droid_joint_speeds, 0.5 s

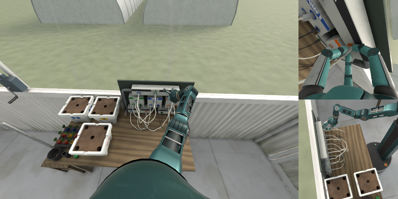R joints 34 49 52 42 -96 23, 686 -253 1113, 75 -6 -66, 26 -89 37, 16, tips 0 -12 154, 17 10 152, -15 9 153. Torso joints 833. Base. Camera 105 -8 1726, 67 -7 -74, -10 -100 0

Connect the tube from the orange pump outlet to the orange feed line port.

[0.07, -0.38, 0.44, 0.20, 0.23, -0.19, 0.86, 0.000, -0.034, 0.014, 0.005, 0.003, 0.000, -0.038, 0.024, 0.020, 0.000, 0.000, 0.000, 0.000]
